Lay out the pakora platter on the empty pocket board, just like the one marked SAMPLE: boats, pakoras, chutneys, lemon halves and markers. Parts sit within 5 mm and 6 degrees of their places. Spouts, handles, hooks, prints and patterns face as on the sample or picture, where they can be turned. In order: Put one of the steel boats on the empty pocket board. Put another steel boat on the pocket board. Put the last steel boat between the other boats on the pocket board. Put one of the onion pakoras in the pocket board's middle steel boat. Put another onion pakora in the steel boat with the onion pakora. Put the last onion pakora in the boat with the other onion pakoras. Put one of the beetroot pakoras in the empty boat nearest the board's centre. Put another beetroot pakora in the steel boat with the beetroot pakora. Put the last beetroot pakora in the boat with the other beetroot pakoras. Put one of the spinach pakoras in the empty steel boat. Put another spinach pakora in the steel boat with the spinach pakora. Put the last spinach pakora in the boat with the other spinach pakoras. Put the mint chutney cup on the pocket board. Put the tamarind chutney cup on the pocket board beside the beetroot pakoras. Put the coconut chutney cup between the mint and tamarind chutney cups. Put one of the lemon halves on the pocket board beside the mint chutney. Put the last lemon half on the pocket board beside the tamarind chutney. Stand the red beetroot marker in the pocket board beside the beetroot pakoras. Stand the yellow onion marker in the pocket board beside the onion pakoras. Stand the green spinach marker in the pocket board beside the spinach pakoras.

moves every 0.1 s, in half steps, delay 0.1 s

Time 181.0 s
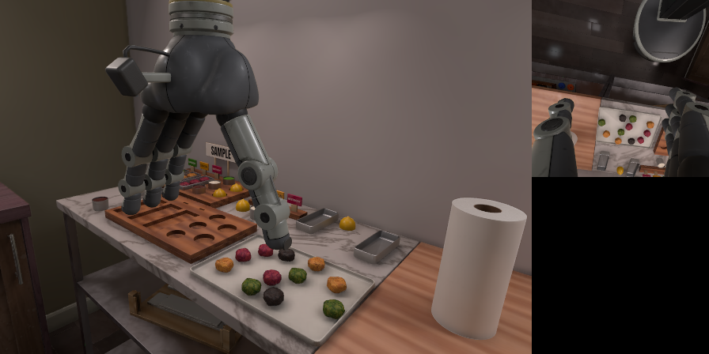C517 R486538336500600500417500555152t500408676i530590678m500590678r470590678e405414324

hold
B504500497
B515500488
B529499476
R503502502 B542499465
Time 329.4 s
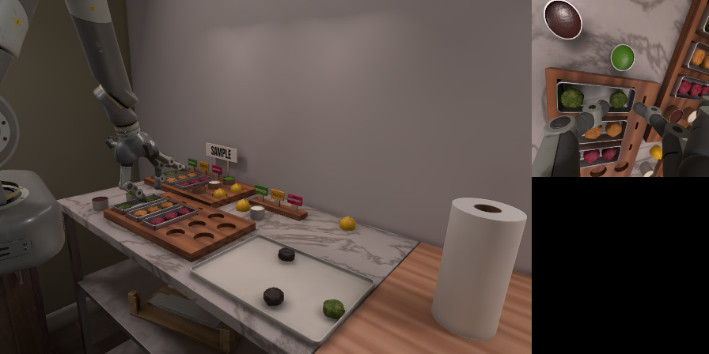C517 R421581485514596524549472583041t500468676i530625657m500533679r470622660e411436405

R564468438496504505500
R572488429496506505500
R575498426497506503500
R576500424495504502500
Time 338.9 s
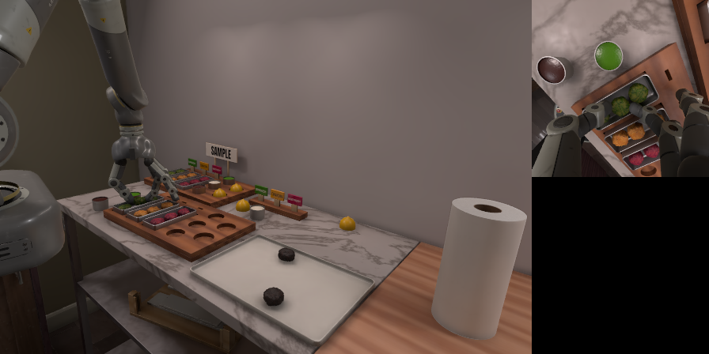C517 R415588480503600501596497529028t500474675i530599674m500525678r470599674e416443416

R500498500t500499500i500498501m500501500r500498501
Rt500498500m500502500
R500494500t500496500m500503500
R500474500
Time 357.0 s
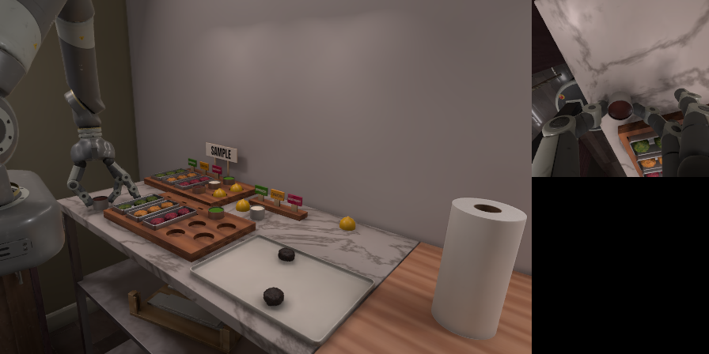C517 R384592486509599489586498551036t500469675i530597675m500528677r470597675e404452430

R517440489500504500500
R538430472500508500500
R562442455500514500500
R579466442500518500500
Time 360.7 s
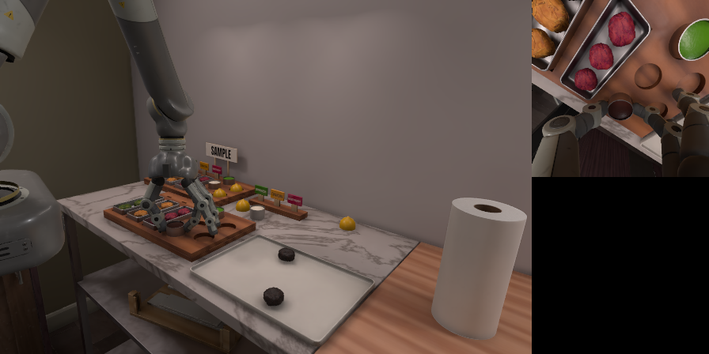C517 R451589438502599487600498501036t500469675i530594676m500529677r470594677e426437399

hold
hold
R500500500
R500502500
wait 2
Rt500513496m500479493
R500500500t500499500m500499500
Rt500498500m500501500
Rt500497500m500502500
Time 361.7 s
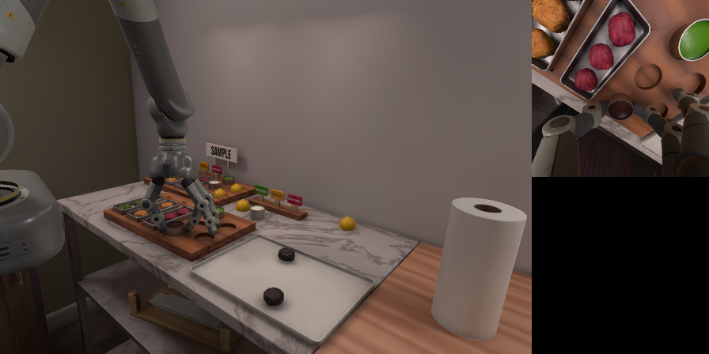C517 R451589438502599487600498501039t500468675i530594676m500531678r470594677e426437399

Rt500496500m500502499
R500496500i500502499r500502499
R500474500t500497500i500504498m500502499r500504498
R505452504500502500500t500496500i500508496m500504500r500508496
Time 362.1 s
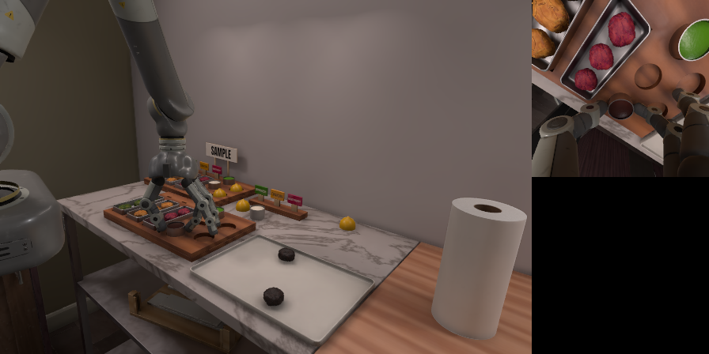C517 R451588438502599487600498501045t500465675i530595676m500533677r470595676e425436398

R531450525503510499500i500518490m500504501r500517491
R563460547503518497500t500497501i500517490r500519488
R582478561505524498500i500518488r500516489
R584492566507526498500i500513491r500513490
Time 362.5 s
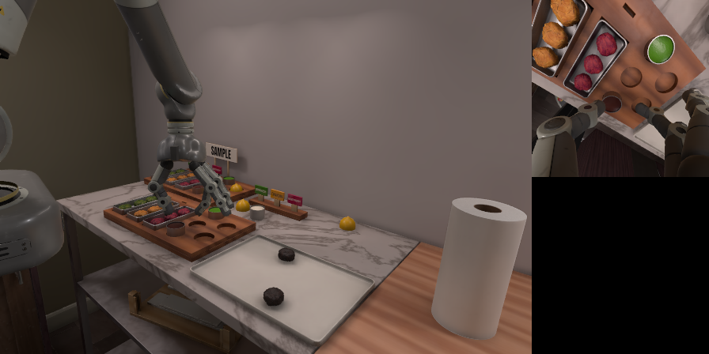C517 R458579443503599488600497494051t500462675i530610668m500537678r470610668e425435396

R586498566507526498500t500499500i500510493r500509493
R588500567508526496500
R586500566508526496500r500502498
R587500565508526496500r500501499
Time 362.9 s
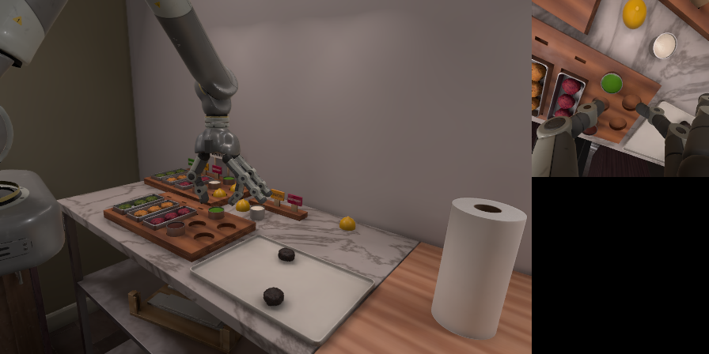C517 R477578458502600492596496474053t500461676i530624657m500537678r470623658e434442403

R585506564508524496500r500501499
R579510562507522498500e546548530
R560518546507518498500
R537524527505512498500i500500499
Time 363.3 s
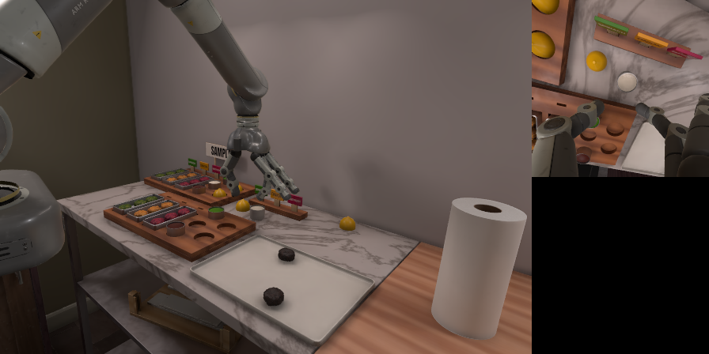C517 R497579474502600497589497454053t500460676i530624657m500537678r470624657e446455413

R515516512
Ri500501499
Ri500503497
Ri500503497
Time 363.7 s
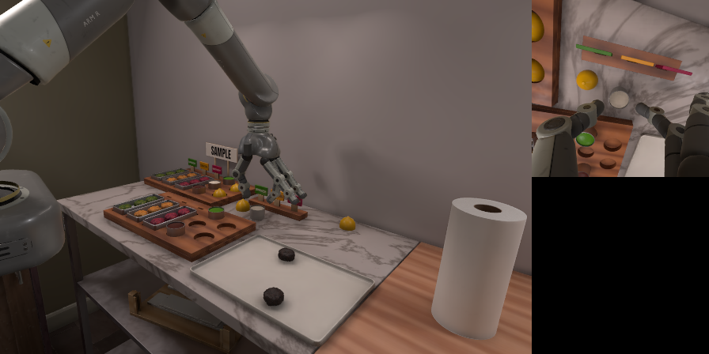C517 R500582476502600498587497451053t500460676i530621661m500537678r470624657e447457414

Ri500505496
Ri500503497
hold
Ri500504496
R500502500i500503497
R499518502
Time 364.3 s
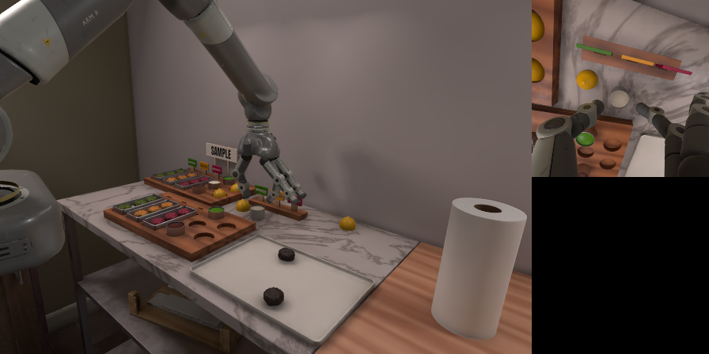C517 R500582476503600499587497451053t500460676i530620661m500537678r470624657e447456414

R499536502
R499544502i500503497
R500540500t500504500i500505495m500496500
R500522500502500501500t500512500i500506495m500488500
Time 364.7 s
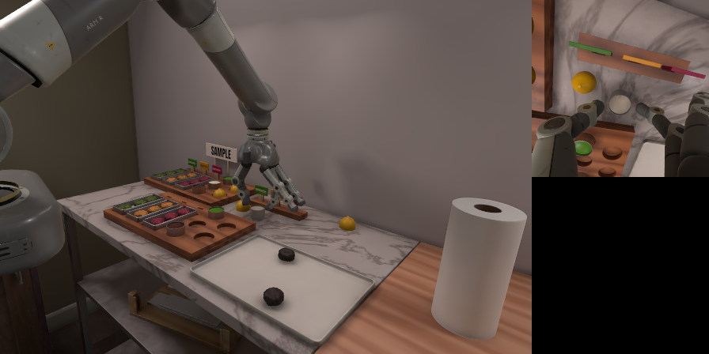C517 R500589476502600498587497451053t500460676i530619662m500537678r470624657e449459416

R500508500m500488500
Rt500512500m500490500
Rt500505498i500501498m500491497r500498501
Rt500514495i500497503m500475490r500494505
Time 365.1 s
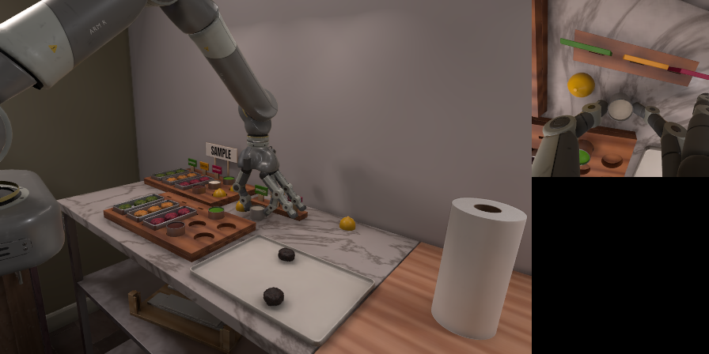C517 R500592476502600499587498451039t500468676i530623658m500530679r470624657e450461417

Rt500523490i500493506m500461482r500493506
Rt500525490i500492506r500492506
Rt500527490i500491507m500460482r500492506
Ri500493505r500492506
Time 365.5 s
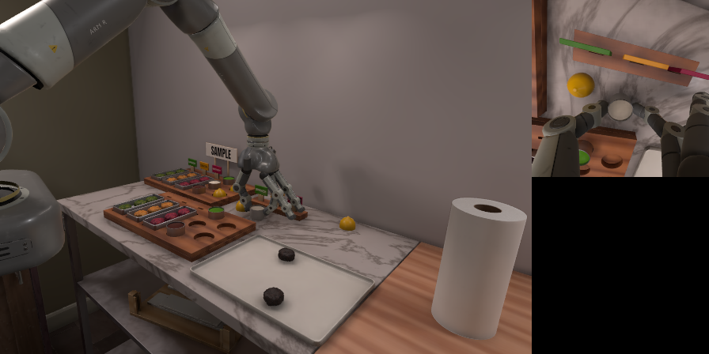C517 R500592476502600499587498451036t500469675i530617664m500528678r470617663e450461417

Ri500493505r500492505
Ri500496503r500492505
R500496500i500496502r500492505
Ri500499500r500492505
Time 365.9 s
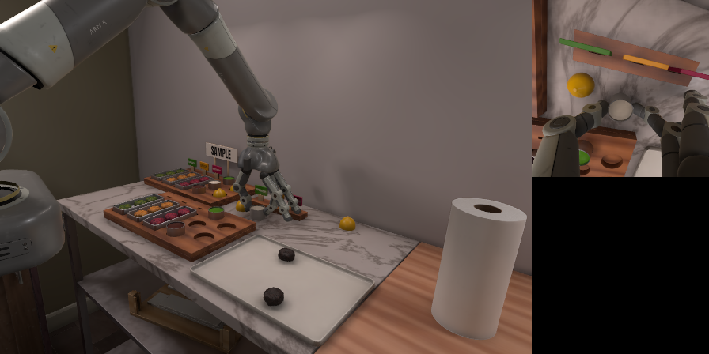C517 R500592476502600499587498451036t500469675i530609670m500528678r470606670e450461417

Rr500492504
hold
hold
R498474499r500497501
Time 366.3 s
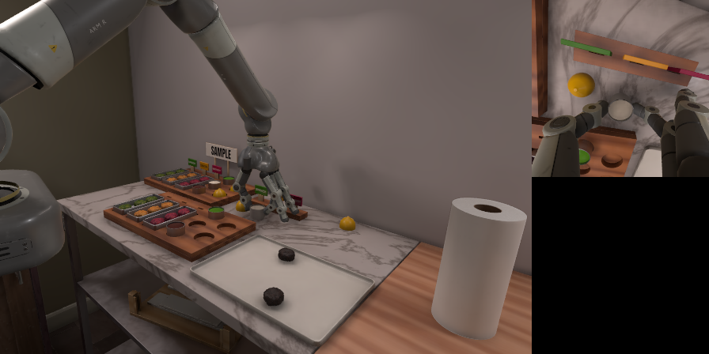C517 R500592476502600499587498451036t500469675i530602674m500528678r470598675e450461417

R493450495
R473432481
R449432464
R426450451
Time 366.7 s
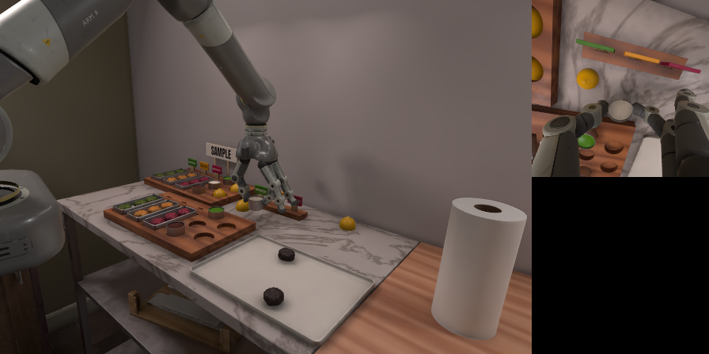C517 R498583475502600499587498451036t500469675i530602674m500528678r470595676e446455413

R413476442
R410494438
R410502438
R411512441
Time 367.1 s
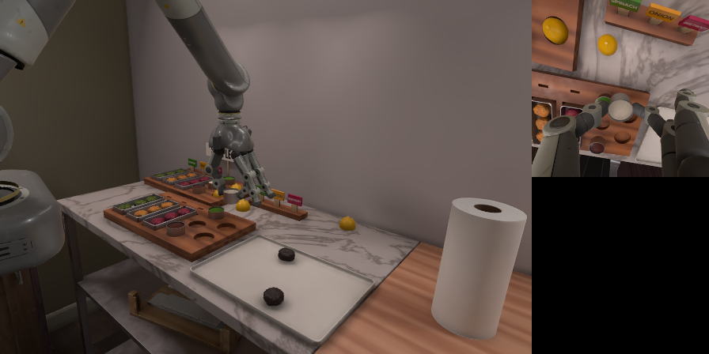C517 R480576463503600500587497451036t500469675i530602674m500528678r470595676e433441403

R420520446
R444530460
R470534478
R490522492
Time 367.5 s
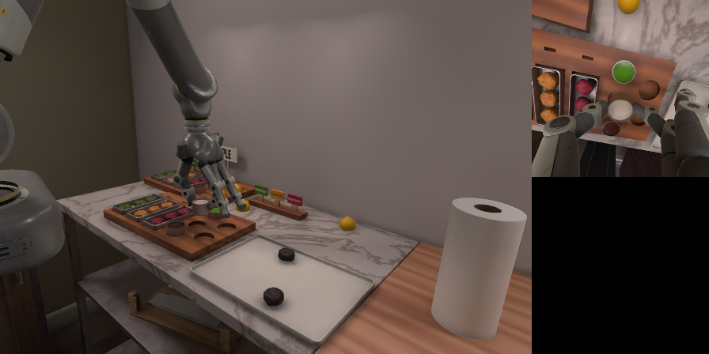C517 R463580451503600500587497451036t500469675i530602674m500528678r470595676e425436398

R498506499
hold
hold
hold
